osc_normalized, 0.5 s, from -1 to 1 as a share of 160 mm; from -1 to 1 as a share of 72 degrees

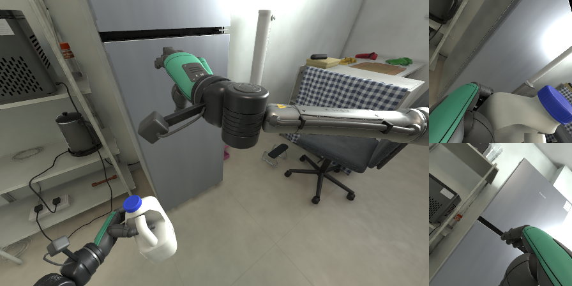R 557 98 475, 67 44 -60, 51 32 80, 96, tips 15 -12 123, 21 106 124, 4 106 125, -13 107 121, -29 104 102. L 463 201 138, 47 -85 -22, -86 -50 11, 61, tips 6 -5 123, 21 -79 125, 4 -82 126, -13 -85 121, -27 -89 109. Base. Head 0 24. Camera 201 1 607, 79 0 -61, 0 -100 0

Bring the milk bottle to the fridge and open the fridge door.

[-0.040, 0.310, 0.055, 0.048, -0.101, 0.027, -1.00, 0.000, 0.000, 0.000, 0.000, 0.000, 0.000, 0.000, 0.000, 0.000, 0.000, 0.000, 0.000, 0.000, 0.000, 0.000, -0.332, -0.052, -0.069, -0.026, -0.009, 0.198, 0.05, 0.000, 0.000, 0.000, 0.000, 0.000, 0.000, 0.000, 0.000, 0.000, 0.000, 0.000, 0.000, 0.000, 0.000, 0.000, 0.000, 0.000, 0.000, 0.000, 0.000]
